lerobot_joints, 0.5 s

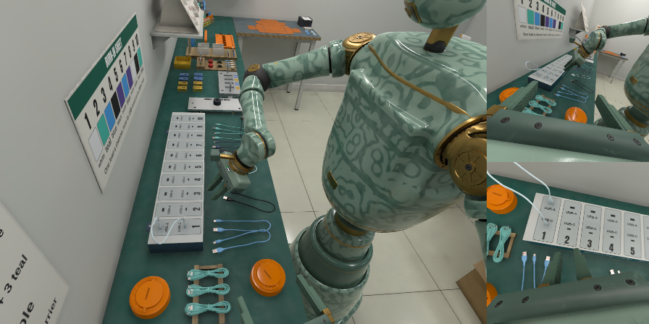R joints 74 18 -96 102 65 -99 101, 493 -31 124, 54 -2 -84, 29 -93 21, 23. L joints 3 52 4 94 157 -92 123, 409 312 227, 22 -95 -20, -97 -23 -1, 110. Torso joints 382. Base. Camera 532 495 717, -17 -73 -66, -99 15 9
{"right_j1.pos": 73.8, "right_j2.pos": 17.8, "right_j3.pos": -96.0, "right_j4.pos": 101.7, "right_j5.pos": 64.8, "right_j6.pos": -99.4, "right_j7.pos": 100.7, "right_grip.pos": 21, "left_j1.pos": 2.7, "left_j2.pos": 52.1, "left_j3.pos": 4.2, "left_j4.pos": 93.8, "left_j5.pos": 157.0, "left_j6.pos": -92.5, "left_j7.pos": 123.2, "left_grip.pos": 100, "t1.pos": 382.0, "forward.pos": 0.0, "left.pos": 0.0, "turn_left.pos": 0.0}

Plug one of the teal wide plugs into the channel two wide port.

{"right_j1.pos": 79.9, "right_j2.pos": 37.7, "right_j3.pos": -100.5, "right_j4.pos": 118.2, "right_j5.pos": 69.4, "right_j6.pos": -94.0, "right_j7.pos": 59.0, "right_grip.pos": 21, "left_j1.pos": 2.7, "left_j2.pos": 52.1, "left_j3.pos": 4.2, "left_j4.pos": 93.8, "left_j5.pos": 156.9, "left_j6.pos": -92.4, "left_j7.pos": 123.2, "left_grip.pos": 100, "t1.pos": 382.0, "forward.pos": 0.0, "left.pos": 0.0, "turn_left.pos": 0.0}
